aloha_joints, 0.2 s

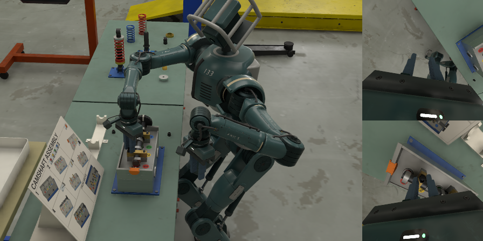R joints 94 -13 -91 59 -86 90 -133, 459 141 153, 1 0 -100, 42 -91 1, 21. L joints 103 97 -80 118 100 -111 39, 298 451 242, 0 0 -100, 30 -96 0, 33. Torso joints 326. Base. Camera 727 1570 1229, -26 -79 -55, -95 30 2
[1.795, 1.692, -1.394, 2.052, 1.740, -1.932, 0.689, 0.30, 1.636, -0.234, -1.592, 1.027, -1.506, 1.573, -2.318, 0.19, 0.326, 0.000, 0.000, 0.000]

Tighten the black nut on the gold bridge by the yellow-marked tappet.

[1.795, 1.692, -1.394, 2.052, 1.740, -1.933, 0.689, 0.30, 1.636, -0.234, -1.593, 1.028, -1.506, 1.572, -2.318, 0.00, 0.326, 0.000, 0.000, 0.000]
